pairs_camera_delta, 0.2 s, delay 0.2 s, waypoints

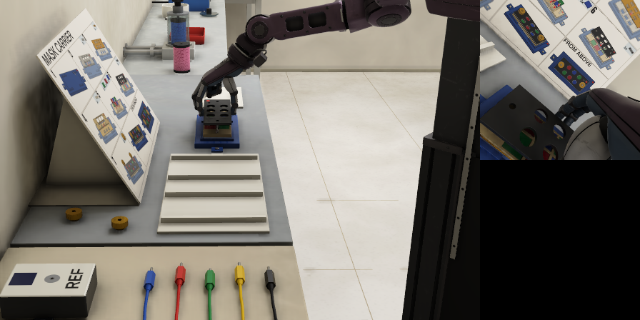R -51 -109 1479, -1 92 39, -100 0 -3, 56, tips 13 4 105, 20 72 106, 5 72 105, -9 35 48, -18 35 44. Base. Camera 522, 1 -92 -38

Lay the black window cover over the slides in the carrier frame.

position x=-1 y=+5 z=+2 rotation rx=-1.0 ry=+0.1 rz=+0.4 grip=-14 thumb thumb_x=+0 thumb_y=+7 thumb_z=+0 index index_x=+0 index_y=-3 index_z=+0 middle middle_x=+0 middle_y=-4 middle_z=+0 ring ring_x=+0 ring_y=+0 ring_z=+0 little little_x=+0 little_y=-1 little_z=+0 | base forward=+1 left=+0 turn_left=+0.0
